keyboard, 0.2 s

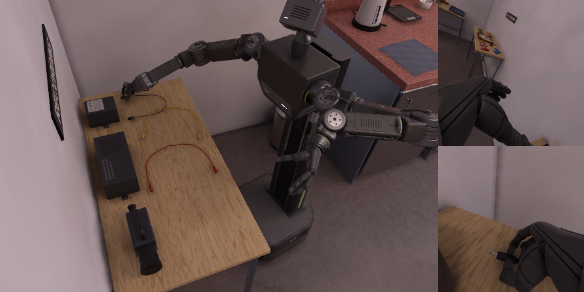R -449 1148 1394, -46 86 -20, -37 1 93, 2, tips 14 27 91, 18 47 92, 5 36 55, -8 34 51, -18 33 46. L 203 743 595, -90 38 -22, -29 -16 94, 81, tips 13 10 103, 18 -89 104, 3 -89 105, -11 -90 102, -24 -88 86. Base. Camera 1168, 2 73 68, 100 -3 0

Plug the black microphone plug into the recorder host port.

R> d26 r15 s18 k2 l1 x2 ring 0 0 -1 little 0 0 -2
